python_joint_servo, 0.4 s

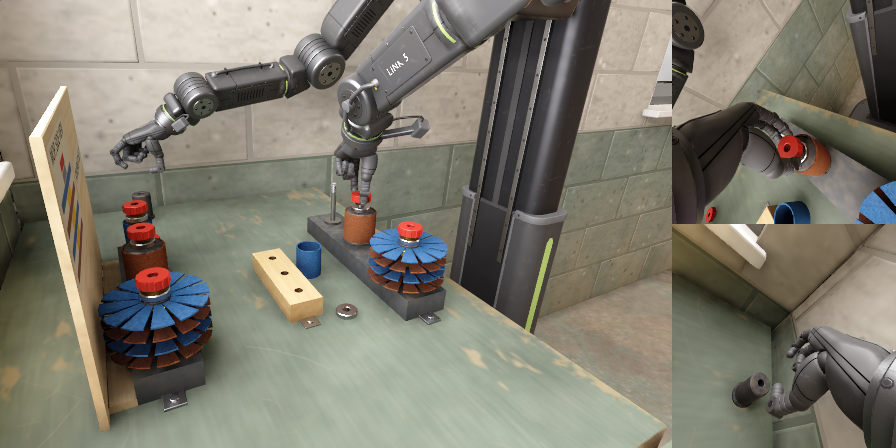R joints 24 25 -24 66 -2 -44 48, 620 -338 103, 17 -7 -98, 91 -38 18, 26, tips 13 13 90, 13 66 91, 5 36 63, -9 33 56, -18 33 50. L joints 68 30 -119 109 79 -29 -38, 292 10 124, 1 1 -100, 38 92 1, 26, tips 14 -18 104, 21 -57 105, 5 -57 105, -8 -34 48, -18 -34 44. Torso joints 933. Base. Camera 657 595 358, -44 -81 -39, -89 46 4
right.servo_j([0.422, 0.438, -0.413, 1.145, -0.042, -0.768, 0.842])
right.gripper.move(0.026)
right.move_thumb(0.013, 0.013, 0.090)
right.move_index(0.013, 0.066, 0.091)
right.move_middle(0.005, 0.036, 0.063)
right.move_ring(-0.009, 0.033, 0.056)
right.move_little(-0.018, 0.033, 0.050)
left.servo_j([1.192, 0.525, -2.078, 1.897, 1.385, -0.502, -0.656])
left.gripper.move(0.026)
left.move_thumb(0.014, -0.018, 0.104)
left.move_index(0.021, -0.057, 0.105)
left.move_middle(0.005, -0.057, 0.105)
left.move_ring(-0.008, -0.034, 0.048)
left.move_little(-0.018, -0.034, 0.044)
torso.move(0.933)
base.move(0.000, 0.000, 0.000)

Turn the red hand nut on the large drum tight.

right.servo_j([0.425, 0.437, -0.414, 1.137, -0.041, -0.764, 0.840])
left.servo_j([1.218, 0.267, -2.040, 1.607, 1.900, -1.049, -1.749])
left.gripper.move(0.012)
left.move_thumb(0.013, -0.038, 0.099)
left.move_index(0.019, -0.048, 0.102)
left.move_middle(0.005, -0.050, 0.103)
left.move_little(-0.018, -0.035, 0.043)
